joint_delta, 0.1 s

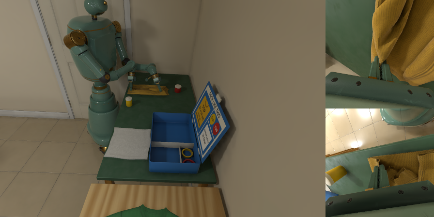R joints 34 -7 -72 83 121 160 -19, 321 18 792, 11 -38 -92, -29 87 -39, 2. L joints 24 -7 -7 80 160 79 10, 574 111 796, 51 -20 -84, -30 87 -39, 5. Torso joints 359. Base. Camera 1024 -1180 1597, -25 77 -59, 94 34 5

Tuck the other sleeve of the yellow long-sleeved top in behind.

R485487506480494472510498 L495502508497515486495501 B500500500
